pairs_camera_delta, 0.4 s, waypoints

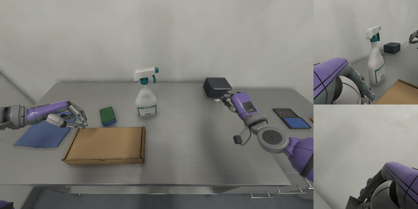R 309 -20 529, -3 -17 98, -22 -96 -17, 0, tips 15 42 123, 24 52 125, 7 52 125, -10 42 56. L -259 69 405, 52 61 60, -44 79 -43, 0, tips 15 -42 124, 24 -50 125, 6 -50 125, -10 -41 61. Base. Head 0 47. Camera 498, 0 -68 -73

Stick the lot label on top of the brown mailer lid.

R: position x=-130 y=+62 z=-38 rotation rx=-3.7 ry=+8.8 rz=-1.9 thumb thumb_x=+2 thumb_y=+13 thumb_z=-5 index index_x=-2 index_y=-8 index_z=-3 middle middle_x=-2 middle_y=-7 middle_z=-4 ring ring_x=+0 ring_y=+0 ring_z=+0 | L: position x=+0 y=+0 z=+0 thumb thumb_x=+0 thumb_y=-3 thumb_z=-1 index index_x=-1 index_y=+1 index_z=-1 middle middle_x=+0 middle_y=+1 middle_z=-1 ring ring_x=+0 ring_y=+0 ring_z=+0 | base forward=+0 left=+0 turn_left=+0.0
